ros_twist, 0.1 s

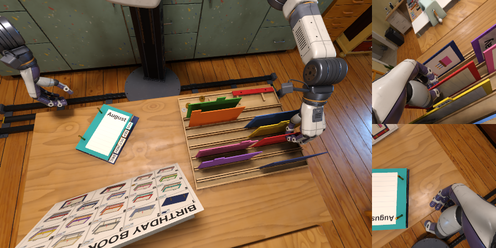R 529 -153 102, -16 59 -79, 67 -52 -53, 31, tips 15 24 124, 21 70 125, 4 70 125, -13 71 121, -27 73 109. L 571 645 128, 0 0 -100, -96 -29 0, 0, tips 17 -43 122, 22 -55 123, 4 -55 122, -13 -57 122, -28 -59 109. Base. Camera 815 269 656, -40 3 -92, -11 99 8

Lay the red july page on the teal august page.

right_twist: {linear: {x: 0.000, y: 0.000, z: 0.000}, angular: {x: 0.00, y: 0.00, z: 0.00}}
right_gripper: {position: 0.031}
right_thumb: {thumb_x: 0.000, thumb_y: 0.000, thumb_z: 0.000}
right_index: {index_x: 0.000, index_y: 0.000, index_z: 0.000}
right_middle: {middle_x: 0.000, middle_y: 0.000, middle_z: 0.000}
right_ring: {ring_x: 0.000, ring_y: 0.000, ring_z: 0.000}
right_little: {little_x: 0.000, little_y: 0.000, little_z: 0.000}
left_twist: {linear: {x: 0.001, y: 0.000, z: 0.078}, angular: {x: 0.00, y: 0.00, z: 0.00}}
left_gripper: {position: 0.000}
left_thumb: {thumb_x: 0.000, thumb_y: 0.000, thumb_z: 0.000}
left_index: {index_x: 0.000, index_y: 0.000, index_z: 0.000}
left_middle: {middle_x: 0.000, middle_y: 0.000, middle_z: 0.000}
left_ring: {ring_x: 0.000, ring_y: 0.000, ring_z: 0.000}
left_little: {little_x: 0.000, little_y: 0.000, little_z: 0.000}
cmd_vel: {linear: {x: 0.000, y: 0.000}, angular: {z: 0.00}}
